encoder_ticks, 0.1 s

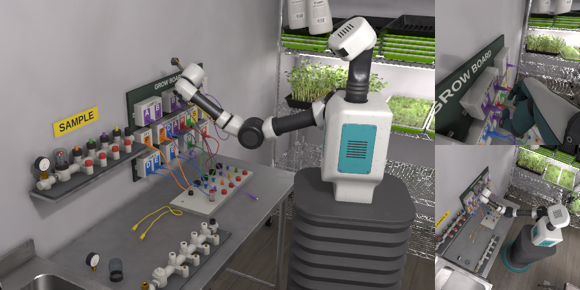R joints 60 8 66 -42 -101 100, 616 -437 370, 52 -22 -83, -39 -92 0, 10, tips 17 30 106, 18 65 108, 6 44 74, -10 40 66, -22 39 59. Torso joints 430. Base. Camera 177 1337 975, 15 -90 -40, -99 -17 0
2732,2141,2798,1572,896,3188,10,17,30,106,18,65,108,6,44,74,-10,40,66,-22,39,59,430,0,0,2048

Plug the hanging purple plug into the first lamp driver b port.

2729,2143,2808,1578,892,3180,11,17,28,106,18,66,108,6,44,74,-10,40,67,-21,39,59,430,0,0,2048
